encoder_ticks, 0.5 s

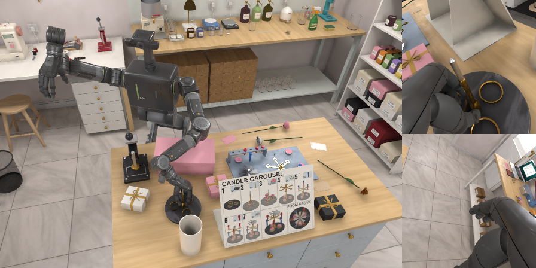R joints 132 38 -71 73 -95 109 -146, 481 -249 454, 0 0 -100, 100 0 0, 96, tips 15 -12 123, 21 106 124, 4 106 125, -13 107 122, -28 104 102. L joints 84 28 -78 57 37 -101 133, 663 356 38, 36 8 -93, 21 -98 0, 4, tips 15 -32 124, 16 -57 125, 7 -44 73, -10 -40 64, -21 -39 59. Torso joints 270. Base. Camera 1431 575 1186, -73 -14 -67, -21 98 2
3550,2478,1237,2875,969,3288,391,96,15,-12,123,21,106,124,4,106,125,-13,107,122,-28,104,102,3009,2365,1160,2692,2474,900,3556,4,15,-32,124,16,-57,125,7,-44,73,-10,-40,64,-21,-39,59,270,0,0,2048

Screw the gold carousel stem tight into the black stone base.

3549,2478,1236,2874,968,3287,390,96,15,-12,123,21,106,124,4,106,125,-13,107,122,-28,104,102,2993,2528,1153,2895,2508,1115,3319,0,15,-36,123,16,-53,123,7,-44,67,-10,-41,59,-20,-39,55,271,0,0,2048
